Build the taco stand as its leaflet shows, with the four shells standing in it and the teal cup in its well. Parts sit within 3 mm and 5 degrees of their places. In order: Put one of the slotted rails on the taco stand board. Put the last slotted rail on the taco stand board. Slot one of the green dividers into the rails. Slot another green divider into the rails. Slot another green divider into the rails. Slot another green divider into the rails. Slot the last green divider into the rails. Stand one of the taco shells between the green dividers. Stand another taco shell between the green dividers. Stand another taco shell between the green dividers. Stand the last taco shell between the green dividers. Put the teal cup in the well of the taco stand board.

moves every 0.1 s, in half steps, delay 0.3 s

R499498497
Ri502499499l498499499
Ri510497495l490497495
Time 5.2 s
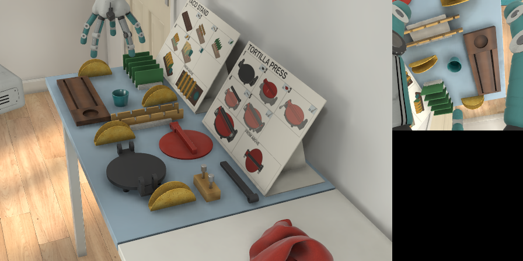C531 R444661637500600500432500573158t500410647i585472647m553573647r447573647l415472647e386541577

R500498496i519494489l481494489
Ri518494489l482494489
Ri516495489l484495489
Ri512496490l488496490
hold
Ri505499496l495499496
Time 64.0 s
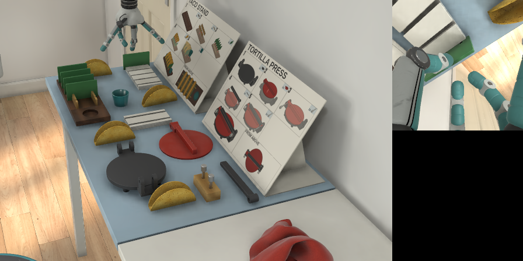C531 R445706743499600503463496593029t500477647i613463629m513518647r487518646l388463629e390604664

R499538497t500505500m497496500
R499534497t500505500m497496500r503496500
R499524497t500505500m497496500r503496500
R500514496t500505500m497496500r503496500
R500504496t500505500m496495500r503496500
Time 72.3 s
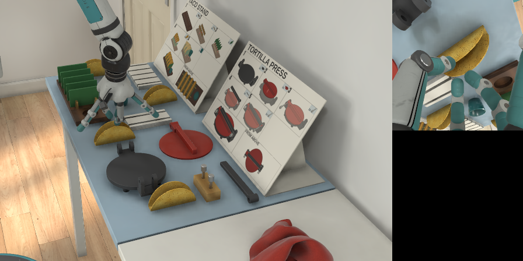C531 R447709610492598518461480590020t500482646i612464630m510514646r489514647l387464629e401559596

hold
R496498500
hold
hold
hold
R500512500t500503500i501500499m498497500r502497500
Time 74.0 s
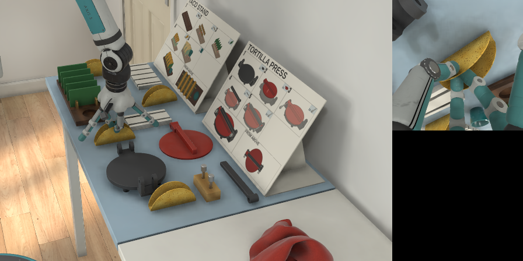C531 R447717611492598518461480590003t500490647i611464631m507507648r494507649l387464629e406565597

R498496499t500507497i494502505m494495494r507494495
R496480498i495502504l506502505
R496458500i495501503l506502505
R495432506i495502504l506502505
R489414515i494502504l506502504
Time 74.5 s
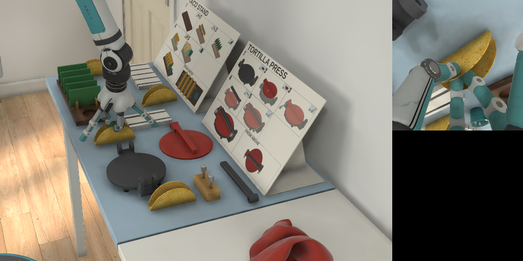C531 R447717611492598518461480590001t500492646i607465635m506506647r494506648l391465633e406565597

R481404533i494502504
R470406552i498501501l502500501
R460422574t500505497i498501501r506492495l504501502
R450442589i498501501l505501503
R446464599
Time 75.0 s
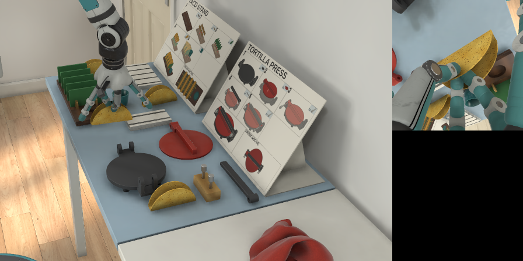C531 R445698615493598518462480590001t500492646i598468641m507507648r494506649l400468640e392553599

R443478601i497501502r507492494l504501502
R442488603
R444494604
R444500604i499500500l502501501
R444500604502502501500
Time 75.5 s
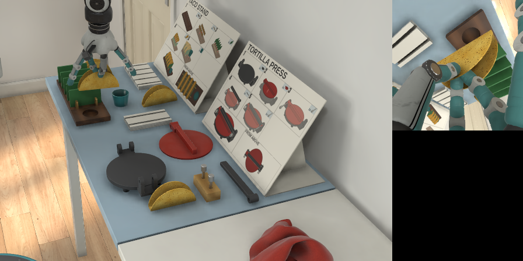C531 R432684640493598518461481590001t500492646i595469642m506507648r494506649l405469643e376544607

R443502606
R444504604i498500501
R444508604
R445514600
R454524587
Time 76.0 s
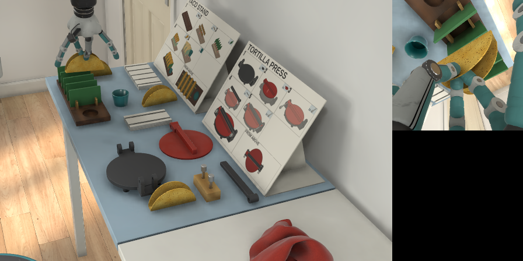C531 R416684669493598517462481591001t500492646i593470643m507507648r494506649l408470644e370544618

R464530569
R476534542
R489532519
R498518505
hold
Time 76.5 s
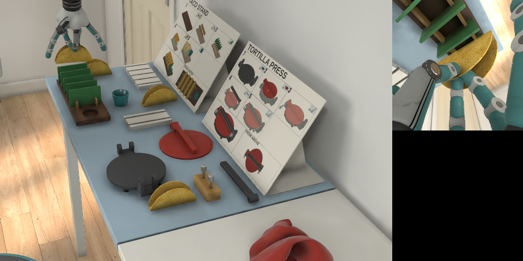C531 R403689694493598517462481591001t500492646i591470644m506507648r494506649l408470644e368549631

hold
Rt500504498
hold
hold
hold
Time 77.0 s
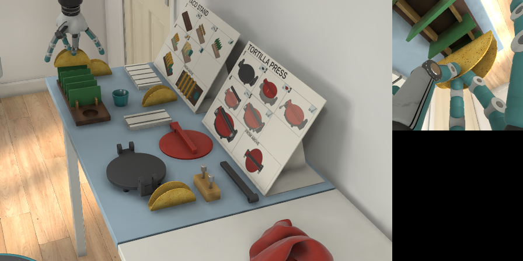C531 R401694697493598518462480591001t500492646i591470644m507507648r494506649l408470644e370551635

R502498496
hold
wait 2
R495498496508498493500
R494500495517498488500
R494512493513498491500
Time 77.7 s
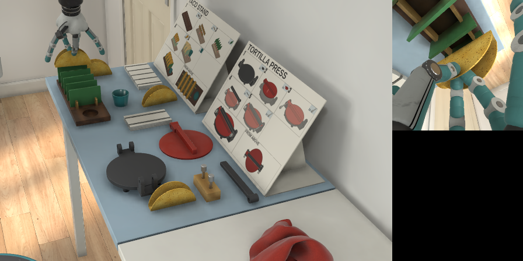C531 R402694697493598518462480590001t500492646i591470644m506506648r494506649l408470644e370551635

R499528493504500495500
R501536498
R501534498
R499530497
R500524496
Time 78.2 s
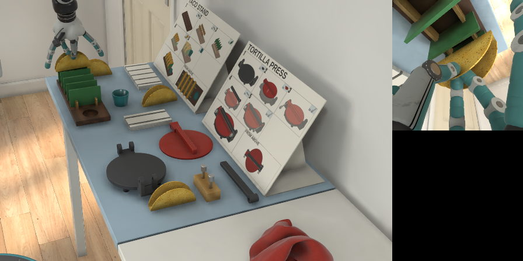C531 R401698696499597526460476588001t500492646i591470644m506506648r494506649l408470644e369551635

R500520496t500504498r508491494
R501514498
R501508498
hold
hold
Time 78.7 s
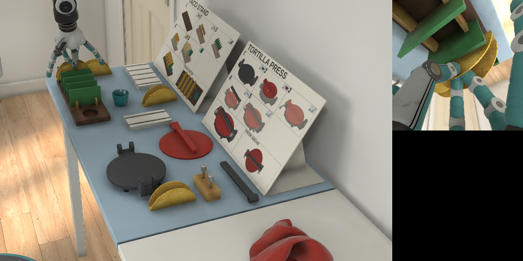C531 R401706697499597525460476588001t500492646i591470644m507506648r494506649l408470644e373556640

R499500497t500502499m497497498r504496497
Rt500501500m500499500r501500500
Rt500499500m500501500r499501499
Rm500501500
Rt500499499m500501499r499501498
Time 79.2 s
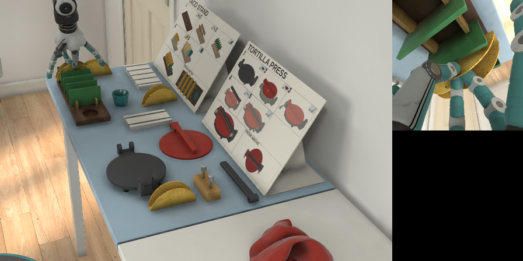C531 R401706697499597526460476588001t500492647i591470644m507506648r494506649l408470644e373556641

Rt500498499m501501499r499501499
Rt500495500m502503500r498503500
Rm502503500r498503500
R500494496t500498501i508498495m501502500r499503500l492497496
R500476491t500497500i513496492m501503499r498504499l487496492
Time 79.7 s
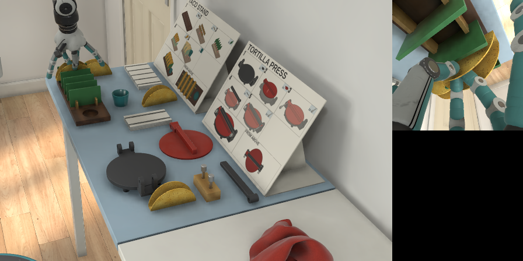C531 R401707697499597525460476588006t500490646i591470644m508508647r492508648l408470644e373556641

R502458481t500495500i513496492m502505499r498505499l487496492
R509454451t500496500i512496491l490497493
R518460418i510497492m501503500l491497493
R527470393
R532480381i505498496l496499496
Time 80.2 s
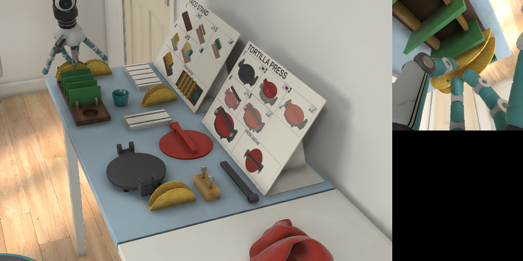C531 R401701694499597526460476588017t500483646i603466637m510513646r490513647l396466637e372553637

R534488377497500501500l497499497
R537492376i501500499
R539494377497500501500l498499498
R541496376
R545496378497500501500i502499498
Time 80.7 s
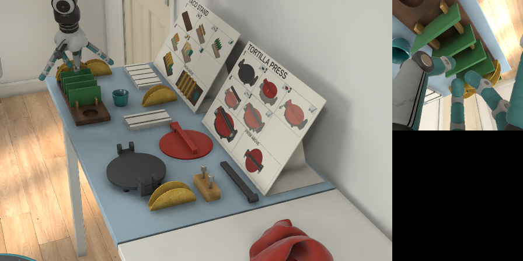C531 R409695664498597525460476589020t500482647i612463630m511515646r489515647l389464630e371545620

R547498378
R550500380495500502500
R554500382i501500499
R558500383
R561500385496500500500
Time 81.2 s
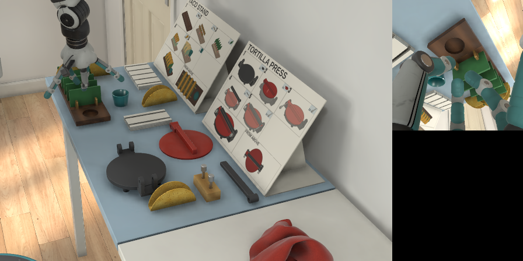C531 R421693631497597525461476589020t500482647i612463630m511515646r489515647l387463629e375543605

R565500387495500502500
R568500390i502499498
R571502392497500503500
R575502393
R576502396496500500500i501500499
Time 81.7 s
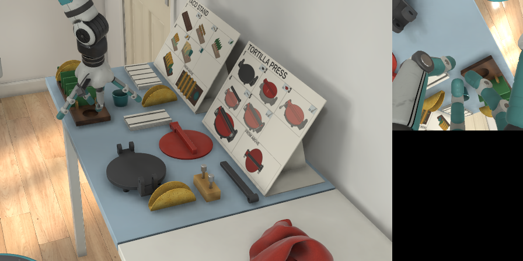C531 R437693600496597523461478589020t500482647i611464631m511515646r489515647l387463629e383547592

R577502399496500500500
R580504402
R583506404497500501500
R583508406i502499498
R584510408496502500500
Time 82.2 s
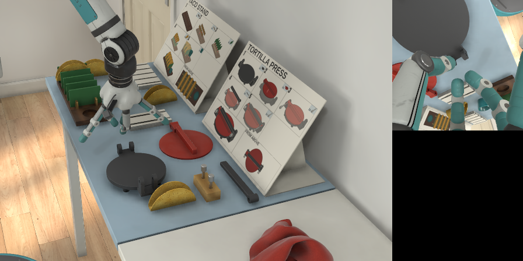C531 R458694572494598521461479590020t500482647i612464630m511515646r489515647l387463629e395556579

R585516411
R585522415i501500499
R575532427498500499500
R562540440
R541542464
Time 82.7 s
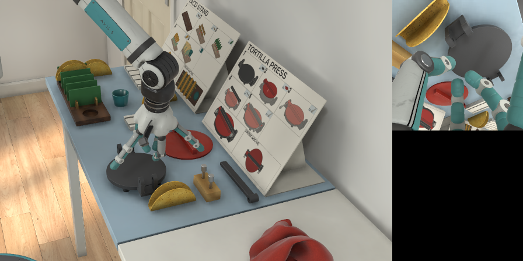C531 R482698546492598519462480590020t500482647i613463629m511515646r489515647l387463629e408574567

R521538483
R507520494
R500504500498500499500
hold
R497498501
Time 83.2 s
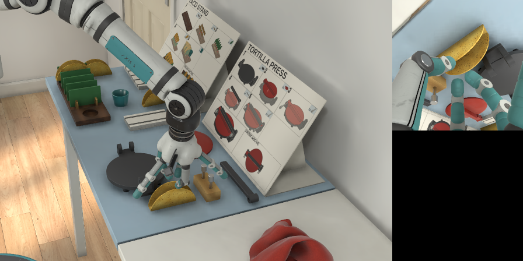C531 R494709534492598518462480590020t500482647i613464629m511515646r489515647l387463629e417597559

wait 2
R497498503
R494498504
hold
R497496501
hold
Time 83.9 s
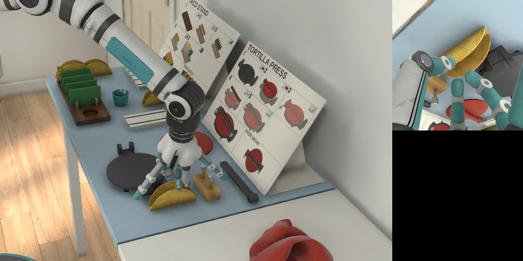C531 R494709534492598518462481590020t500482647i613464629m511515646r489515647l387463629e417598559

hold
R497512503t500504500m498497500r502497500
R495524502t500506500m497496500r503496500
R495530502r503496500
R497528503t500506500m497496500r504495500
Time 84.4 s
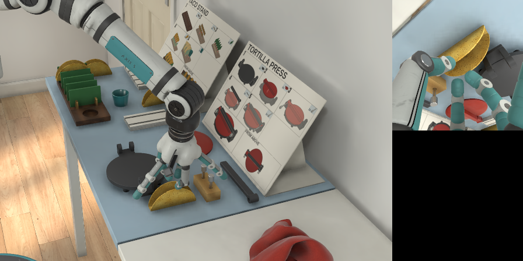C531 R494709535492598518462481590020t500482647i613464629m511515646r489515647l387463629e417597560

R496522505t500506500m497496500r504495500
R497512503t500506500m497496500r504495500
R497506501t500506500m496495500r505494501
Rt500501499m495494501r505494501
Rt500503498i499500500m497497498r503496497
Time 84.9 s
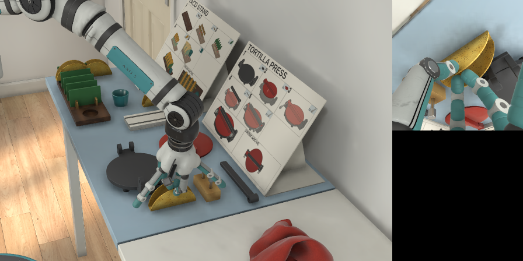C531 R494716535492598518462481590007t500490647i613464629m507510647r493510647l387463629e418601559

Rt500506496i496501503m496495495r505494493l504501503
Rt500508495i494502505m495495493r505494492l506502505
Rt500507496i494502505l506502505
R497494501i494502505r505494495l506502505
R497476501i494502505l506502505
